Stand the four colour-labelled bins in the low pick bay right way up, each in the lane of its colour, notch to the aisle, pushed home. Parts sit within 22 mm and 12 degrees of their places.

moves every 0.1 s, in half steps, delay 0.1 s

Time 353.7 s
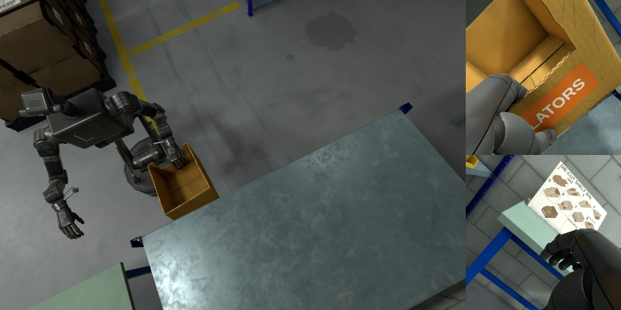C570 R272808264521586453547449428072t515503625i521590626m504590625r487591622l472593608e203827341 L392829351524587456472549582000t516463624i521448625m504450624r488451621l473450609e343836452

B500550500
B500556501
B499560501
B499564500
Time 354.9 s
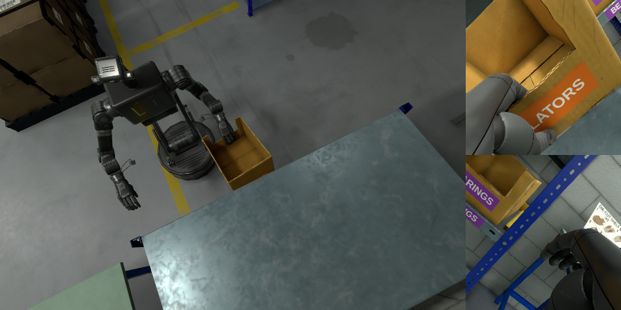C570 R347808301521586453547450428072t515503625i521590626m504590625r487591622l472593608e279827378 L467829389523587456471549582000t516463624i520448625m504450625r488452621l473451609e418836490

B499564500
B499562500
B500556500
B500552501
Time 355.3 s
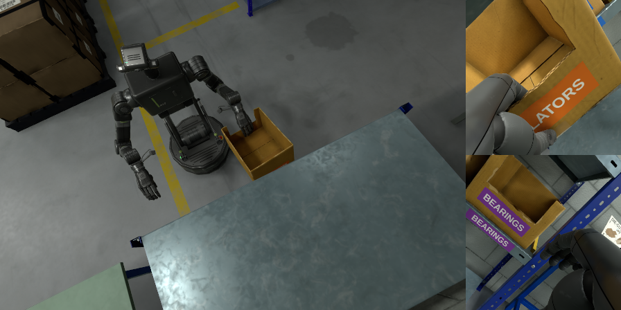C570 R372808314521586453547449428072t515503625i521590626m504590625r487591622l472593608e303827390 L492829401523587456471549582000t515463624i520448625m504450625r488452621l473451609e442836502

B500547501
B500542500
B500535500
B500529500
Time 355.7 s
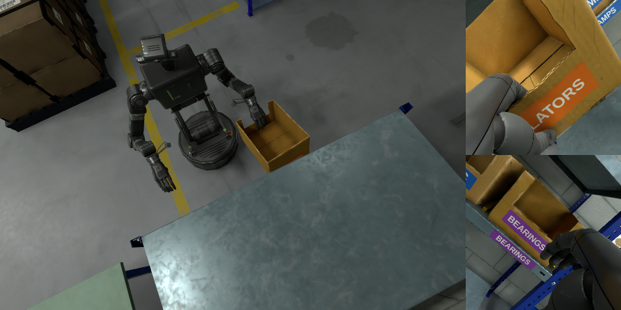C570 R391808323521586453547450428072t515503625i521590626m504590625r487591622l472593608e319827398 L511829411523587456471549582000t515463624i520448625m504450625r488452621l473451609e459836510

Ll499500500 B500522500
B500515500
B500508500
hold
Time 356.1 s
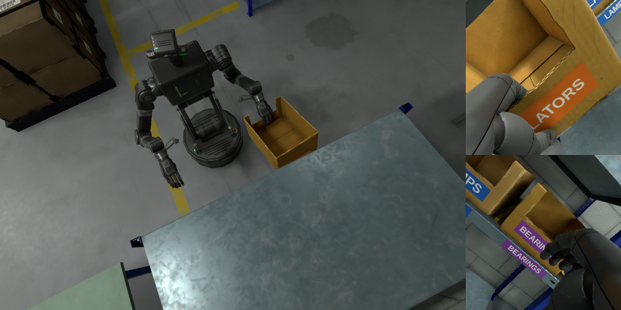C570 R398808326521586453547450428072t515503625i521590626m504590625r487591622l472593608e326827401 L517829414523587456471549582000t515463624i520448625m504450625r488452621l472450609e465836513

hold
Lt500470486l501501500
hold
hold
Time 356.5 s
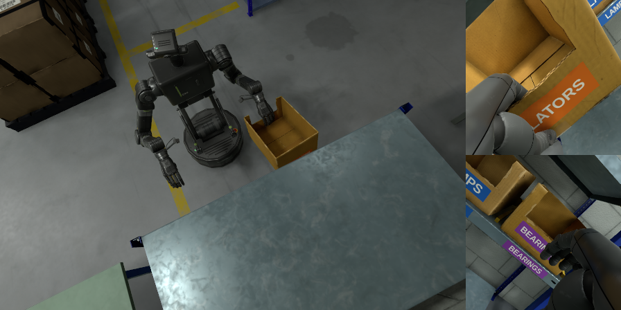C570 R397808326521586453547450428072t515503625i521590626m504590625r487591622l472593608e326827401 L517829414524587456471549582000t515463624i520448625m504450625r488452621l472451609e465836513

L502494488502502502500
L506488471507502505500
L514482448513504506500
L519478427517506510500
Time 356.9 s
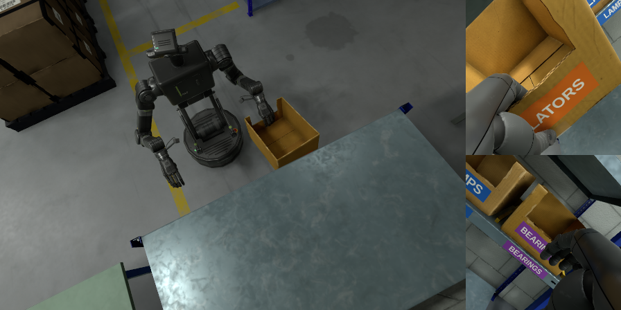C570 R397808326521586453547449428072t515503625i521590626m504590625r487591622l472593608e326827401 L518828410521589460471545584000t515463624i520448625m504450625r488452621l473451609e473838505

L527476414517506508500
L535476411513504506500
L538478415508500503500e557480396
L538478419504500501500e542476404
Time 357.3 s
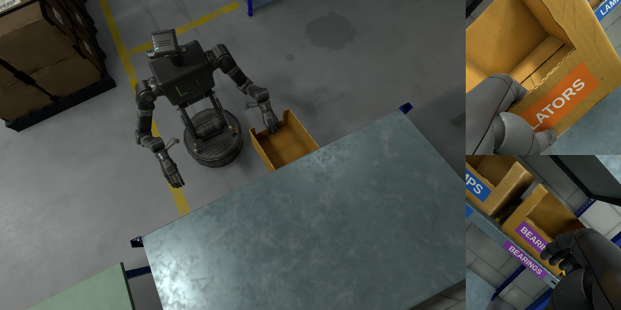C570 R398808326521586453547450428072t515503625i521590626m504590625r487591622l472593608e326827401 L524824393514595471471532590000t515463624i520448625m504450625r488452621l472451609e491835482

L536480417502500502500
L540482414
L541488412500500500500
L541492412
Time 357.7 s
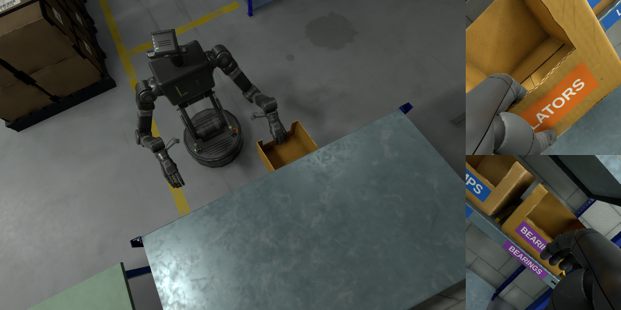C570 R398808326521586453547450428072t515503625i521590626m504590625r487591622l472593608e326827401 L533821375512596475471528591000t515463624i520448625m504450625r488452621l473451609e498828464

L543494410
L541496412496500499500
L538498417
L534500421496500501500
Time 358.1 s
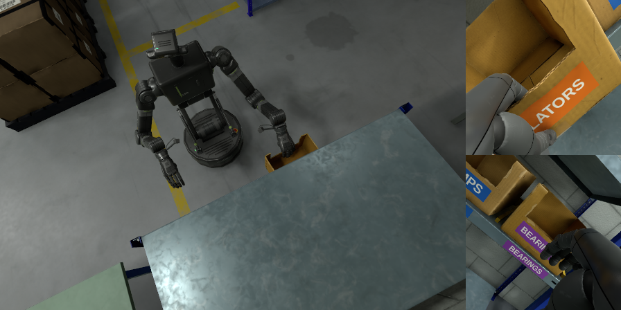C570 R398808326521586454547450428072t515503625i521590626m504590625r487591622l472593608e326827401 L543821354511596476471526592000t515463624i520448625m504450625r488452621l473451609e502819449

L529506430498500502500
L526512438498500502500t499471486m501508495l501502499
L523518447500500502500
L520522453502500502500
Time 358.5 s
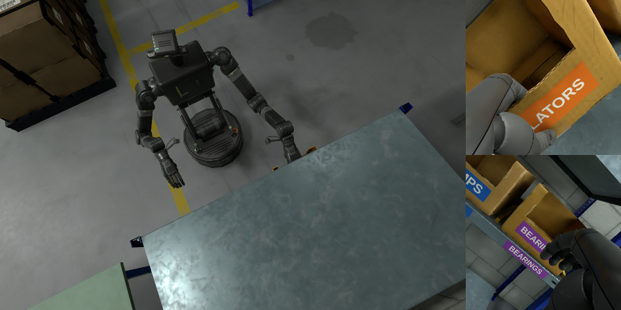C570 R398808326521586454547450428072t515503625i521590626m504590625r487591622l472593608e326827401 L548823342509597477470524592000t515463624i520448625m505450625r488452621l473451609e504810438

L517520462502500502500m499509495
L514516466
L514508470500500500500
L513508472m502507496r500502499
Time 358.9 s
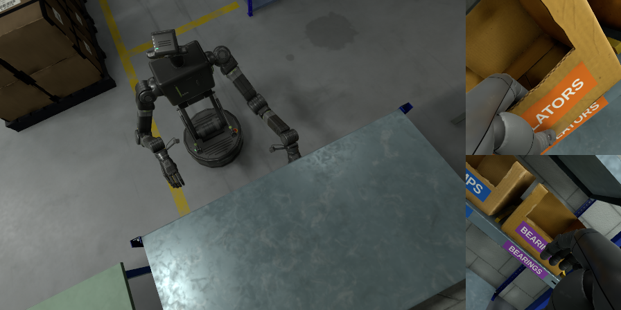C570 R397808326521586453547449428072t515503625i521590626m504590625r487591622l472593608e326827401 L552826334507598479470522593000t515463624i520448625m502450624r488452621l473452608e505801431

L515508472
L513508476
L508508483l499500500
L503508490t500472487m501508495
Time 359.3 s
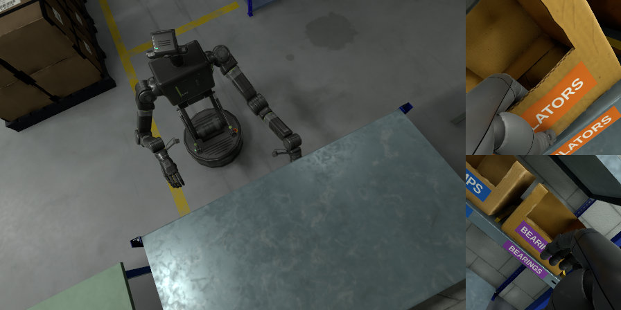C570 R397808326521586454547450428072t515503625i521590626m504590625r487591622l472593608e326827401 L555826328507598479470522593000t515463624i520448625m504450624r488452621l473452608e505793426

L501508494
hold
Lm500509495l501500501
hold
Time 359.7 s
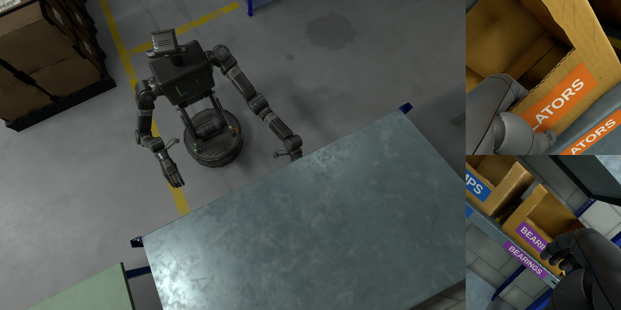C570 R397808326521586453547449428072t515503625i521590626m504590625r487591622l472593608e326827401 L555826328507598479470522593000t515463624i520448625m506450624r488452621l472452609e505792426

L500508498502500502500t499477491i500513494m499507496l501500500
Lt500492498i500504499m499502499r500501500l500500499
L501508496t500501500i500499500m500499500r500499500
L501508496i500498500r500498500l499498500
Lt500501499i500498500m500498500r500497500l499497500
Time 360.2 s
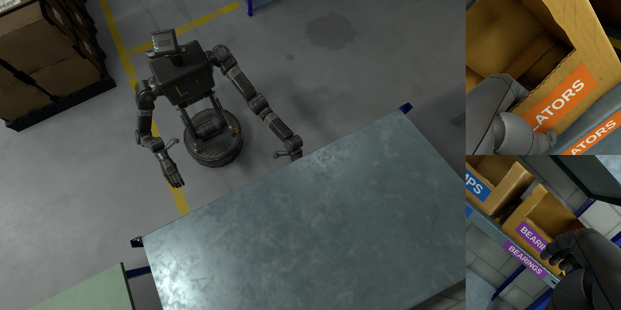C570 R397808326521586454547450428072t515503625i521590626m504590625r487591622l472593608e326827401 L555827327506598481469520593002t515466624i520448625m505450624r488452621l473452608e505790424

L500502498t500500499i500497500m501497500r500497500l499497500
L500496498t500503499i500493500m501492500r500493500l499493500
L500488500496500499500t500509500i500486500m500486501r500486500l499486501
L498474502t501515500i501484501m499486501r500482501l500479501
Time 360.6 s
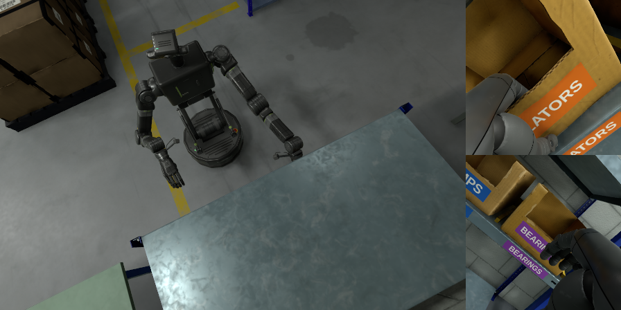C570 R397808326521586454547450428072t515503625i521590626m504590625r487591622l472593608e326827401 L556827326506598480470521593012t515470624i520443625m506444624r488446621l471446608e505790424

L499452504494500499500t501520500i501482501m499485501r500481501l500477501
L499432506492500497500t500518500i501482500m499480500r500481501l501479501
L499424508490500497500t500516500i500481500m499478500r500479500l501483500
L496422515490500497500t500508500m499483500r500485500l501486498
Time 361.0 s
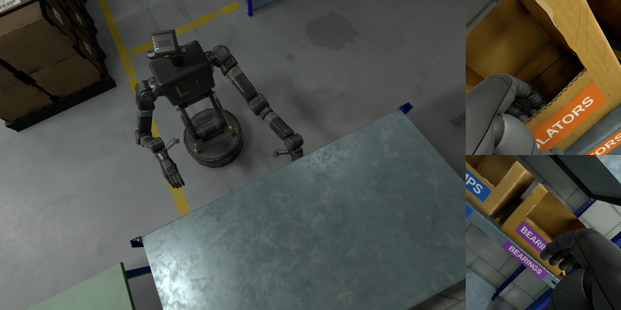C570 R397808326521586454547450428072t515503625i521590626m504590625r487591622l472593608e326827401 L556815327508596474470527591061t515493624i521417626m505418625r487419622l472415610e506792426

L488424536485500496500i500493500r500490499
L480432565483500494500
L470454597485500496500
L460474614490500497500e493586575
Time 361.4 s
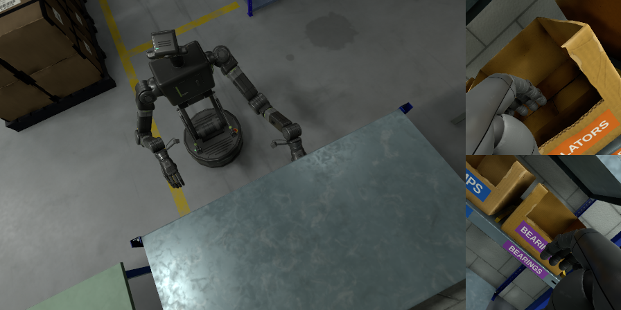C570 R397808326521586454547450428072t515503625i521590626m504590625r487591622l472593608e326827401 L552801338512593464471538588072t515497624i521410626m504410625r487409621l472408608e507804436

L453494623494500499500e486584580
L449504621
L456508598
L470506566
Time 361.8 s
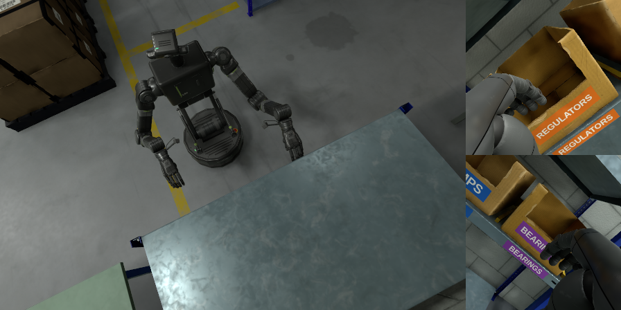C570 R397808326521586454547450428072t515503625i521590626m504590625r487591622l472593608e326827401 L543801360514591461471541586072t515497624i521410626m504410625r487409621l472408608e504819452

L484504534
hold
L498500502
hold
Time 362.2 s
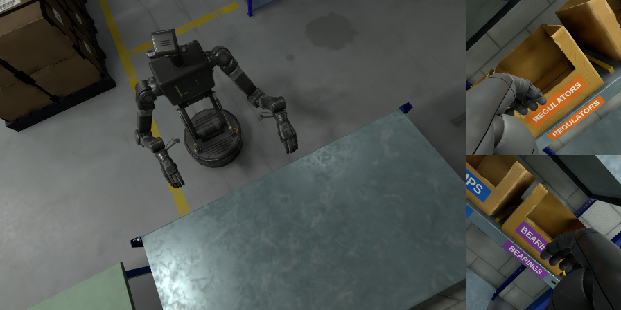C570 R398808326521586454547450428072t515503625i521590626m504590625r487591622l472593608e326827401 L540801366513591462471540587072t515497624i521410626m504410625r487409621l472408608e504821455

hold
hold
L498498502498500500500
L499498504
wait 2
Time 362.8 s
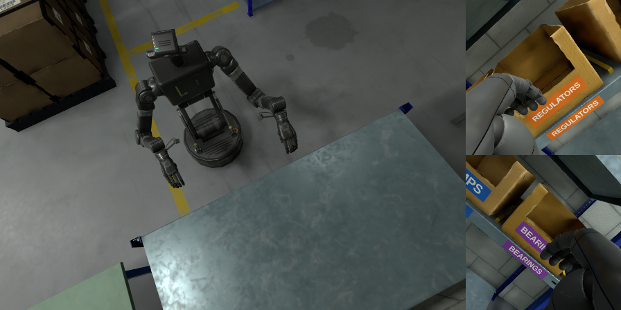C570 R398808326521586454547450428072t515503625i521590626m504590625r487591622l472593608e326827401 L540801366513591461471541587072t515497624i521410626m504410625r487409621l472408608e503822456

hold
hold
hold
hold
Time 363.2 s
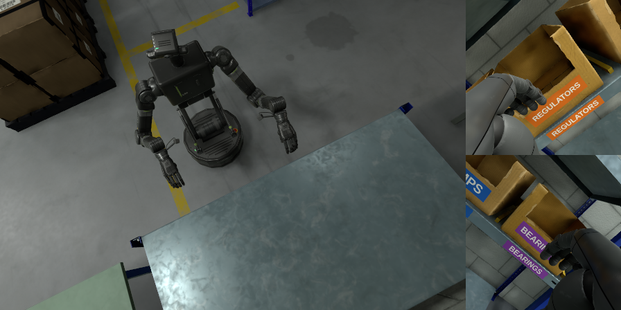C570 R398808326521586454547450428072t515503625i521590626m504590625r487591622l472593608e326827401 L540801366513591461471541587072t515497624i521410626m504410625r487409621l472408608e504822456

hold
hold
hold
hold
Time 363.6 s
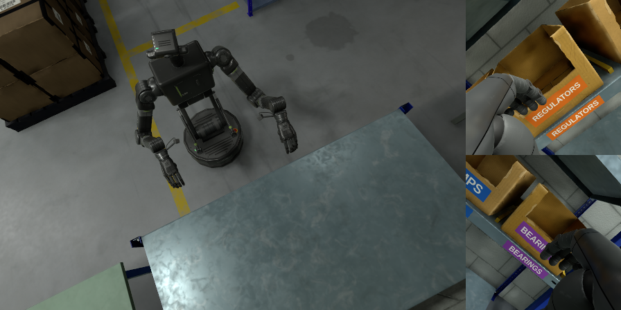C570 R398808326521586454547450428072t515503625i521590626m504590625r487591622l472593608e326827401 L540801366513591461471541587072t515497624i521410626m504410625r487409621l472408608e504822456

done
